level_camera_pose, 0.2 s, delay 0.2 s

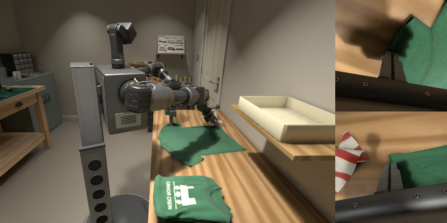R 369 548 1226, 59 80 13, 20 1 -98, 2. L 38 552 1248, 0 100 0, 21 0 -98, 3. Base. Camera 566, 1 34 94, 100 -2 0
R592637556559580513520501402002 L509638562500600500521500402003 B500500500

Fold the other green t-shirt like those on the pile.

R593636556558580512520500402002 L510634560500600500521500402001
